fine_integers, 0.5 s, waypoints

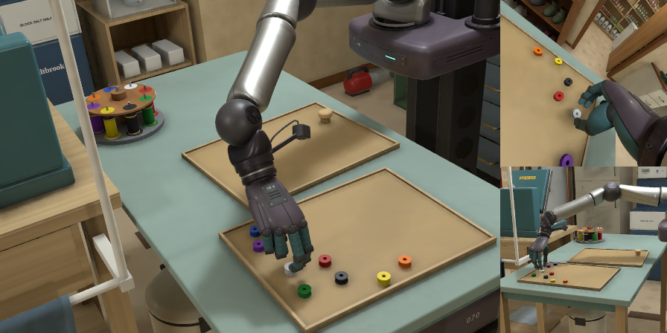R 640 415 823, 0 0 -100, 3 100 0, 29, tips 15 25 125, 24 69 125, 6 69 125, -10 40 66, -21 39 60. Base. Camera 1058 1156 1501, -38 -77 -51, -87 49 -10
64006,41521,82309,-530,-31411,-66,2871,1505,2509,12463,2377,6859,12486,615,6900,12524,-985,3997,6648,-2145,3905,6007,0,0,0

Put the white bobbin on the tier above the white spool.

64070,41348,81128,-531,-31411,-65,2861,1516,2515,12387,2381,6872,12483,613,6817,12521,-991,4002,6583,-2127,3906,6016,-3,16,-1
